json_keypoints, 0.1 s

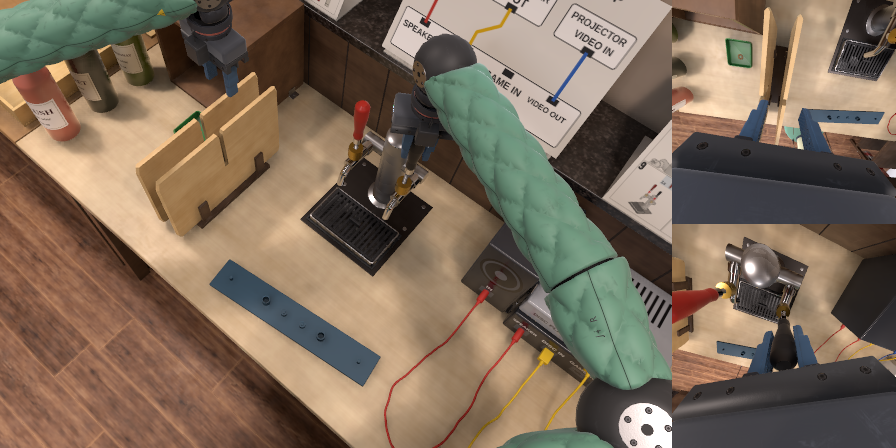R 837 -310 308, 0 0 -100, 16 -99 0, 26. L 853 52 341, 0 0 -100, -47 -88 0, 44. Base. Camera 269 -274 1073, 45 7 -89, 27 -96 6
{"right": {"points": [837.1, -310.0, 427.6, 833.3, -287.0, 307.6, 841.0, -332.8, 307.6]}, "left": {"points": [853.2, 51.9, 461.5, 838.3, 23.9, 341.4, 868.2, 80.5, 341.5]}, "base": [0.0, 0.0, 0.000]}

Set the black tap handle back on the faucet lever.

{"right": {"points": [837.6, -308.2, 426.1, 835.8, -298.2, 306.1, 839.2, -318.3, 306.1]}, "left": {"points": [854.2, 53.4, 460.4, 839.2, 25.2, 340.4, 869.0, 81.8, 340.5]}}
